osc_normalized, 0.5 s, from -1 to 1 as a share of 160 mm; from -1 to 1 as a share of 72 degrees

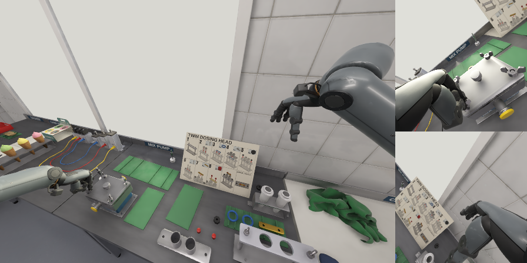R 531 -275 482, 0 0 -100, 100 0 0, 96, tips 17 -13 122, 29 106 123, 6 107 125, -18 107 121. L 499 539 140, 0 1 -100, -96 26 1, 0, tips 23 -43 81, 23 -47 124, 6 -44 75, -13 -40 67. Base. Camera 140 5 715, 83 3 -55, 4 -100 0

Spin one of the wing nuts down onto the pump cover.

[0.001, 0.006, -0.001, 0.000, 0.000, 0.000, -1.00, 0.000, 0.000, 0.000, 0.000, 0.000, 0.000, 0.000, 0.000, 0.000, 0.000, 0.000, 0.000, -0.102, 0.217, -0.001, 0.002, 0.004, -0.006, 1.00, 0.000, 0.000, 0.000, 0.004, -0.012, 0.001, 0.000, 0.000, 0.000, 0.000, 0.000, 0.000, 0.001, 0.000, -0.002]
